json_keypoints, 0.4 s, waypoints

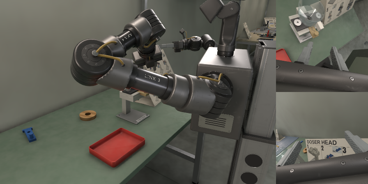R 430 -398 329, 91 41 -7, 40 -90 -17, 110. L 351 67 308, 17 -63 -76, -81 -53 26, 45. Camera 40 915 570, 36 -85 -38, -92 -39 0
{"right": {"points": [321.1, -447.3, 337.3, 404.4, -339.2, 339.8, 455.9, -456.6, 317.9]}, "left": {"points": [330.0, 143.1, 399.0, 324.3, 50.0, 316.8, 376.8, 84.6, 299.8]}}

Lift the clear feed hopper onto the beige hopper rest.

{"right": {"points": [320.9, -446.9, 337.7, 404.3, -338.9, 340.2, 455.7, -456.3, 318.4]}, "left": {"points": [320.8, 73.1, 401.2, 343.4, 5.1, 299.6, 377.1, 60.3, 291.1]}}
